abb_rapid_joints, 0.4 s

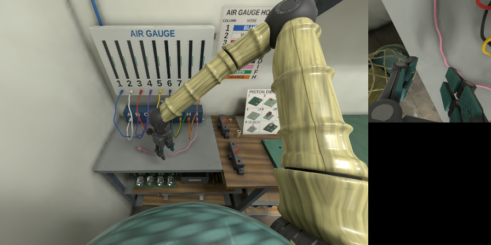R joints 122 20 49 126 -78 -51 51, 534 3 973, 0 -1 -100, 64 -77 0, 54. Torso joints 712. Base. Camera 131 -17 1563, 70 -14 -70, -19 -98 0
MoveAbsJ [121.9,19.7,49.0,126.1,-78.2,-51.2,51.1], vmax, fine, tool0;
g_MoveTo 54.1;
Set_torso [711.5];
Set_base [0.0,0.0,0.0];

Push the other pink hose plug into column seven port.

MoveAbsJ [116.7,11.0,54.1,115.8,-75.3,-53.2,39.3], vmax, fine, tool0;
Set_torso [710.7];
